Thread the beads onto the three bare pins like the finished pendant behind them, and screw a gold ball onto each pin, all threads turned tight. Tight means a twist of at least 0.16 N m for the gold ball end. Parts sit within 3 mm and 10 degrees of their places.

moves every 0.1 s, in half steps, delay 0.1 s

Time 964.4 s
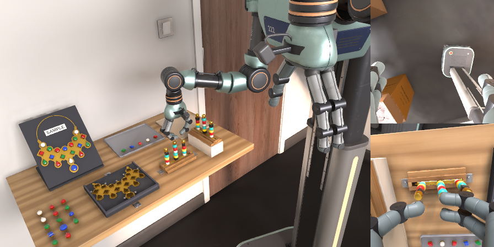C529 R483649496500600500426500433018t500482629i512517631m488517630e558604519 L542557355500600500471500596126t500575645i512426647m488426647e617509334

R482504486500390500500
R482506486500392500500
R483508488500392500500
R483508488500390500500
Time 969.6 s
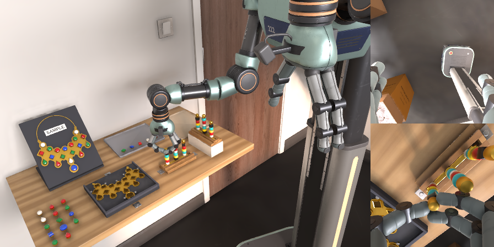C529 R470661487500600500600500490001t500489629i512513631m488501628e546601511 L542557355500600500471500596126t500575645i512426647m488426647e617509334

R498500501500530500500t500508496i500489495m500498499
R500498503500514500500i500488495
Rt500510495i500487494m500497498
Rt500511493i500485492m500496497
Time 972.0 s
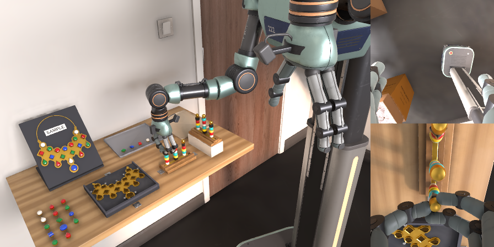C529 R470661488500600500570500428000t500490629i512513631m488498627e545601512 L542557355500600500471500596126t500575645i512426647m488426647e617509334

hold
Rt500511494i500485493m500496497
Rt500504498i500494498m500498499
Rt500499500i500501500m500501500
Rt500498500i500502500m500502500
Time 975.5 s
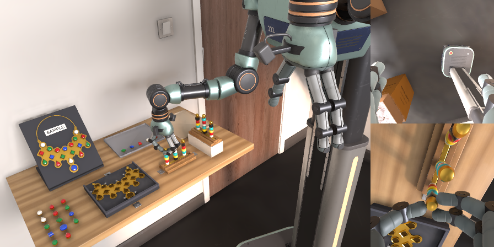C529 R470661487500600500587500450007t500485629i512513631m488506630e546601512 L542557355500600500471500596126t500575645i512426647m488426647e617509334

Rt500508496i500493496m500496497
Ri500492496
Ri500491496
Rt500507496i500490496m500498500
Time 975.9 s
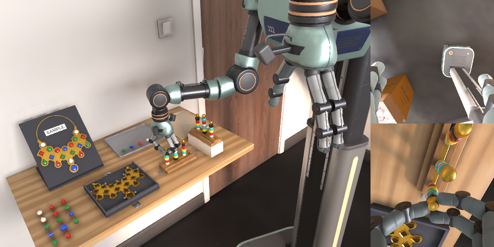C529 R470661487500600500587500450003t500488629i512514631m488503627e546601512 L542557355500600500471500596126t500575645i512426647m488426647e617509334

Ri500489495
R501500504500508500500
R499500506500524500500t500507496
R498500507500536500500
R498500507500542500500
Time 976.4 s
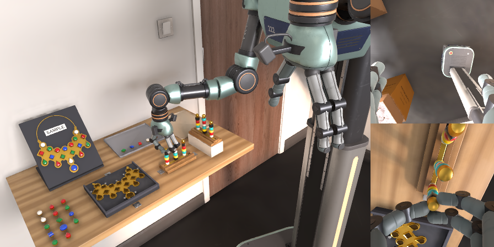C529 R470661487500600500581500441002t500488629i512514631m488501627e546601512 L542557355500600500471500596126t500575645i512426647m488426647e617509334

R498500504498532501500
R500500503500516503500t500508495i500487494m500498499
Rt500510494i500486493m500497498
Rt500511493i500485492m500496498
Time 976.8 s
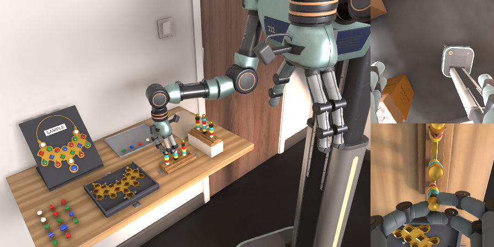C529 R470661488500600500568500427001t500489629i512513631m488500627e545601512 L542557355500600500471500596126t500575645i512426647m488426647e617509334

R500500503500500500500t500513491i500484491m500496497
R501500504500510500500t500514490i500482490m500495497
R501500504500524500500t500515490i500481490m500495497
R501500504500536500500
R499500506500540500500
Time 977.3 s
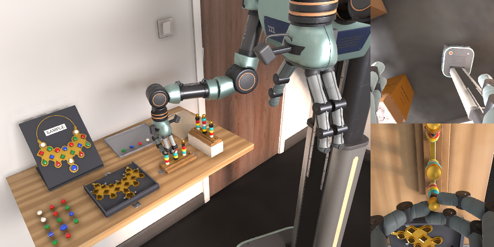C529 R470660488500600500562500422000t500489629i512514631m488498626e545601512 L542557355500600500471500596126t500575645i512426647m488426647e617509334

R499500506501532502500
R501500504
hold
R500500503500502500500
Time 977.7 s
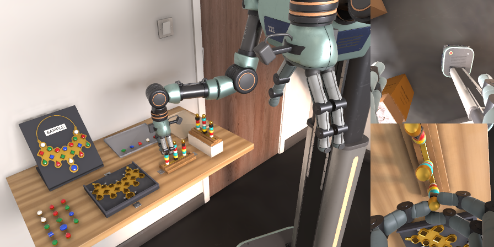C529 R469660488500600500545500411000t500489629i512514631m488498627e545601512 L542557355500600500471500596126t500575645i512426647m488426647e617509334

hold
hold
R501500504498516501500
R501500504498534501500
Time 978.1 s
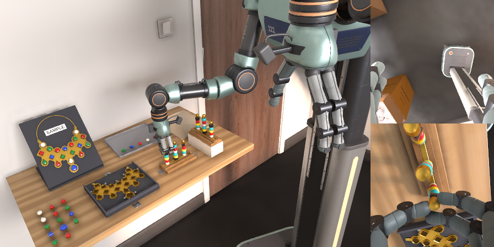C529 R469660488500600500543500410000t500489629i512514631m488498627e545601513 L542557355500600500471500596126t500575645i512426647m488426647e617509334

R501500504501540502500
R501500504501540502500
R501500504500542500500
R502500506500538500500
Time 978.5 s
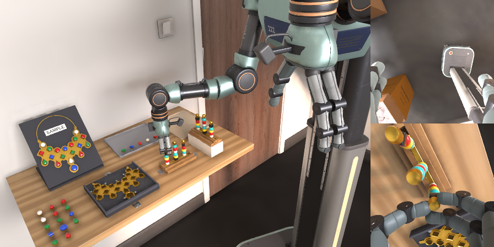C529 R470660488500600500519500402000t500490629i512514632m488498627e545601513 L542557355500600500471500596126t500575645i512426647m488426647e617509334

R502500503500524500500
Rt500515490m500494496
hold
hold
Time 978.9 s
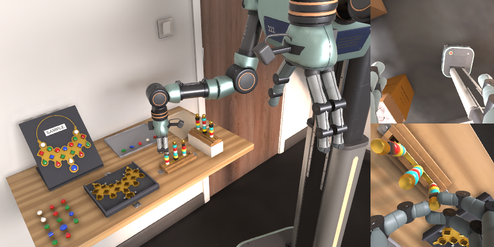C529 R470660489500600500501500400000t500490629i512514632m488498627e545601513 L542557355500600500471500596126t500575645i512426647m488426647e617509334

R502500503500516500500
R502500503500534500500
R504500505500540500500
R504500505500538500500
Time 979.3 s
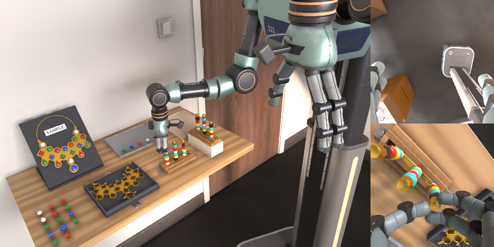C529 R470660489500600500489500401000t500490629i512514632m488498627e546601513 L542557355500600500471500596126t500575645i512426647m488426647e617509334

R502500503500524500500t500514491i500480488
Rt500511494i500482491m500497498
Rt500508496i500485492m500499499
Rt500510494i500483491m500498498
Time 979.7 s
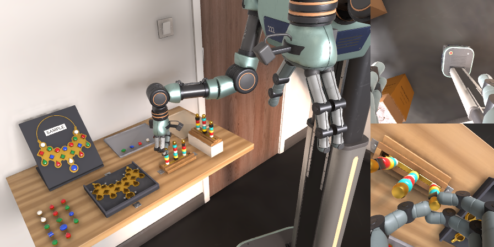C529 R470660489500600500472500404000t500490630i512514632m488498627e546602513 L542557355500600500471500596126t500575645i512426647m488426647e617509334

Rt500511493i500481489m500496497
Rt500513492i500480488m500495497
R502500503500510500500t500515491i500479487m500494496
R502500503500524500500i500480488
R502500503500532500500i500479487
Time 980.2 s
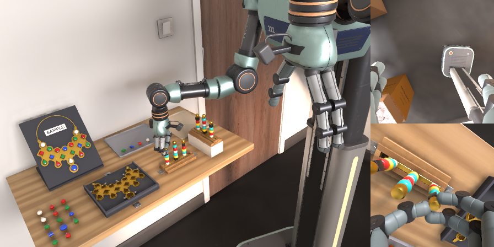C529 R470660489500600500465501406000t500490630i512514632m488498627e546602513 L542557355500600500471500596126t500575645i512426647m488426647e617509334

R502500503498534501500t500513492i500481489m500495497
R502500503498526501500t500514491i500480488m500494496
hold
Rm500494495
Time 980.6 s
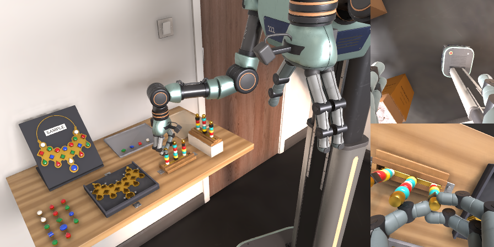C529 R470660489500600500449500414000t500490630i512513632m488498627e546602514 L542557355500600500471500596126t500575645i512426647m488426647e617509334

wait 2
R500500503500492500500
R498500504500480500500
R497500502500478500500
Rt500513492i500481489m500495496
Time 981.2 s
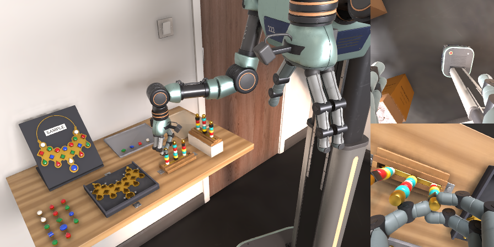C529 R470660489500600500455500411000t500490630i512513632m488498627e546602514 L542557355500600500471500596126t500575645i512426647m488426647e617509334

R501500502t500514491i500480488
Rm500494495
Rt500513492i500481489m500495496
Rt500509495i500486492m500498498
Rt500503498i500494497m500499499
Rt500499500i500501500m500501500
Rt500498500i500502500m500502500
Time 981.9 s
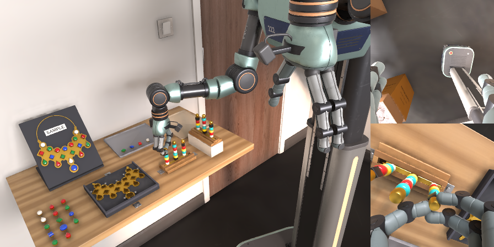C529 R470660489500600500459500409000t500490630i512513632m488498628e546602513 L542557355500600500471500596126t500575645i512426647m488426647e617509334

Rt500497500i500503500m500503500
Rt500496500i500504500m500504500
Rt500493500i500506499m500514501
Rt500496499i500503499m500514502
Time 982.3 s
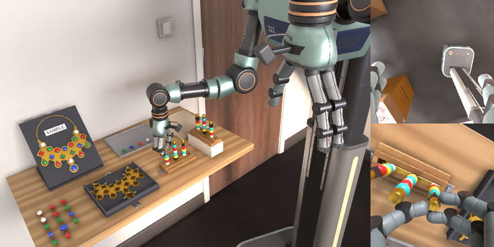C529 R470661489500600500459500409005t500487630i512517632m488501628e546602513 L542557355500600500471500596126t500575645i512426647m488426647e617509334

Ri500499499m500511502
Rt500501500i500496500m500506502
Rt500501500i500496500
hold
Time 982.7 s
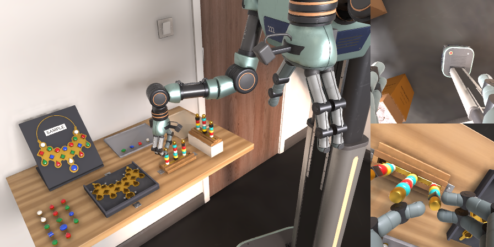C529 R470661489500600500459500409016t500483629i512518631m488514630e546602513 L542557355500600500471500596126t500575645i512426647m488426647e617509334

hold
Rt500499500i500501499m500502500
hold
R500498500500482500500i500501500
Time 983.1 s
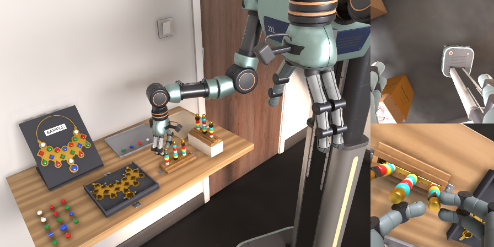C529 R470661489500600500459500409015t500483629i512516631m488515630e546602513 L542557355500600500471500596126t500575645i512426647m488426647e617509334

R499498498500442500500t500499500
R499498496498412501500
R499500496498402501500
R500500497500400500500
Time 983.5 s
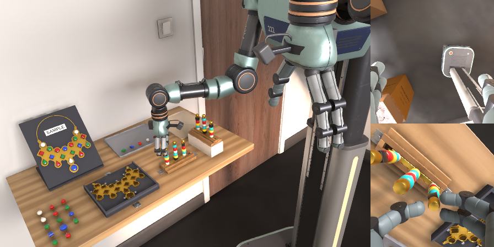C529 R470661489500600500494500400018t500482629i512517631m488517630e545601513 L542557355500600500471500596126t500575645i512426647m488426647e617509334

R502498499500398500500
R503498498500400500500
R503498498500400500500
R504498499500398500500
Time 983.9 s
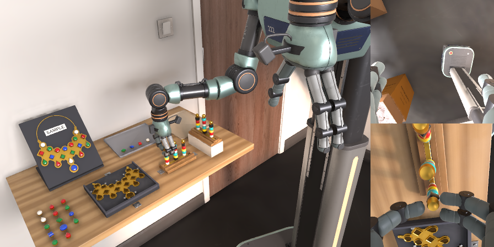C529 R470661487500600500562500422018t500482629i512517631m488517630e545601512 L542557355500600500471500596126t500575645i512426647m488426647e617509334

R504498499498400501500
R506498501498418501500
R504498502500456500500
hold
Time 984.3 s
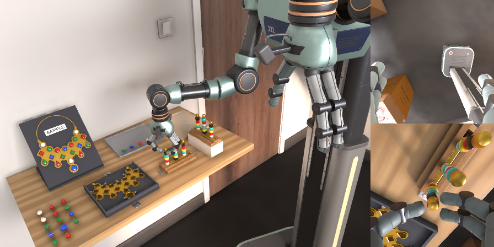C529 R470660487500600500598500479018t500482629i512517631m488517630e546601512 L542557355500600500471500596126t500575645i512426647m488426647e617509334

R501500502
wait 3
R501498502
hold
hold
Rt500505500i500495500m500495500
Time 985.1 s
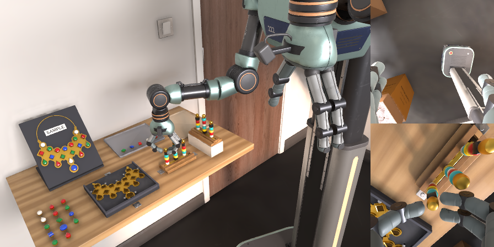C529 R470661487500600500599500485018t500482629i512517631m488517630e546601511 L542557355500600500471500596126t500575645i512426647m488426647e617509334

hold
Rt500505500i500495500
Rt500503500i500494499m500495500
Rt500498500i500500499m500495500
hold
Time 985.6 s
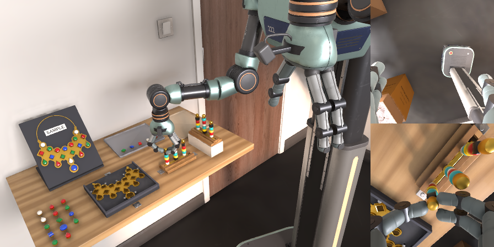C529 R470661487500600500599500485008t500487630i512513631m488511630e546601511 L542557355500600500471500596126t500575645i512426647m488426647e617509334

Rm500495500
Rt500501500i500499500m500501500
Rt500506497i500495498m500497498
Rt500511493i500490495m500494495
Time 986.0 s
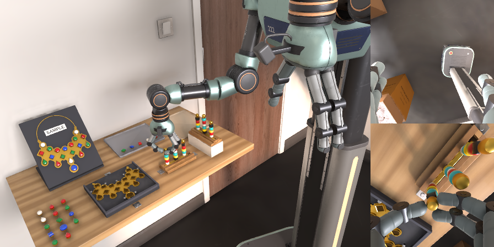C529 R470661487500600500599500485009t500485630i512514631m488507630e546601511 L542557355500600500471500596126t500575645i512426647m488426647e617509334

Rt500513492i500488494m500491494
Rt500508495i500491495m500495497
Rt500505498i500492497m500500501
hold
